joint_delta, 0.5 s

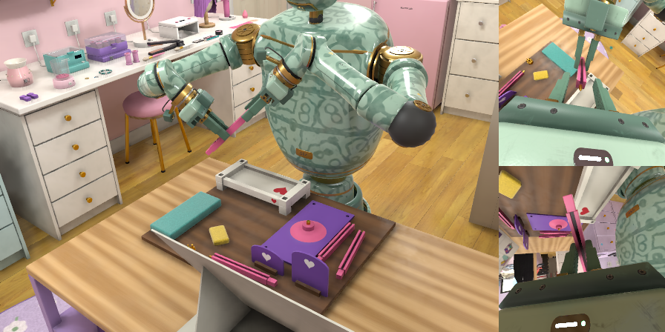R joints 80 38 -56 106 -97 104 -85, 427 -56 985, -34 62 -71, -87 -49 0, 15. L joints 99 32 -66 137 99 -90 72, 395 0 1044, 35 -61 -71, -87 -50 1, 44. Torso joints 228. Base. Camera 1234 685 1501, -67 -56 -49, -61 79 -5

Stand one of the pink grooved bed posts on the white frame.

R500500500500500500500485 L487491492492479502496500
